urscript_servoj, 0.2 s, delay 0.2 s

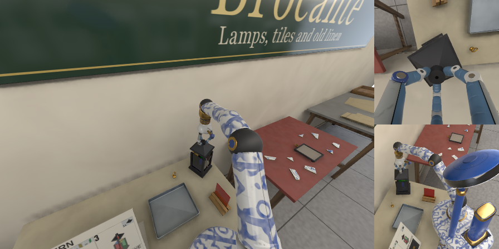R joints -5 45 21 59 -15 78 -67, 622 157 274, 0 0 -100, 0 100 0, 27, tips 0 -22 146, 20 12 145, -16 10 146. Torso joints 585. Base. Camera 27 165 826, 80 13 -58, 16 -99 0
servoj([-0.0920, 0.7892, 0.3620, 1.0328, -0.2619, 1.3593, -1.1655])
rq_move(206)
set_thumb([0.000, -0.022, 0.146])
set_index([0.020, 0.012, 0.145])
set_middle([-0.016, 0.010, 0.146])
set_torso([0.585])
set_base([0.000, 0.000, 0.0000])

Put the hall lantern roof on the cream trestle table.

servoj([-0.1477, 0.7689, 0.3647, 0.8520, -0.2507, 1.5626, -1.1378])
rq_move(234)
set_thumb([0.000, -0.006, 0.139])
set_index([0.000, 0.001, 0.135])
set_middle([0.002, -0.001, 0.135])
